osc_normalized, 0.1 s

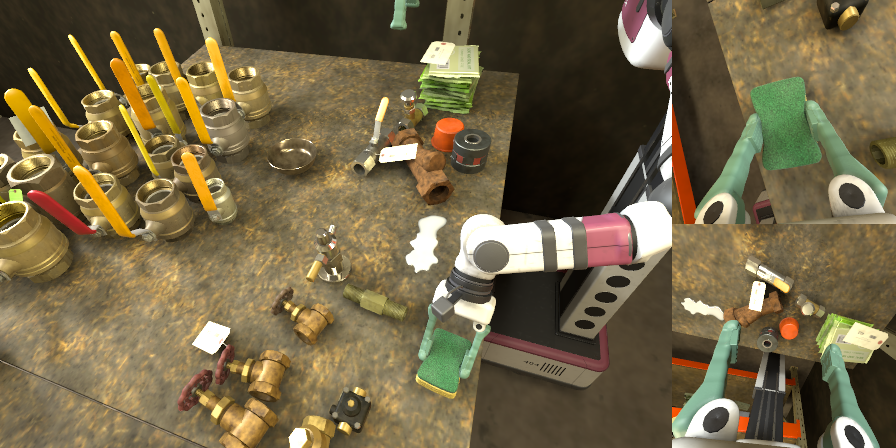R 523 65 344, 0 0 -100, 0 -100 0, 100. L 308 621 29, 8 57 -82, 99 -14 0, 49. Camera 332 928 677, 28 -61 -74, -94 -34 -8

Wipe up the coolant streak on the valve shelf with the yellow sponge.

[0.000, 0.000, 0.000, 0.000, 0.000, 0.000, -1.00, 0.005, -0.004, 0.055, 0.000, 0.000, -0.014, 0.04]
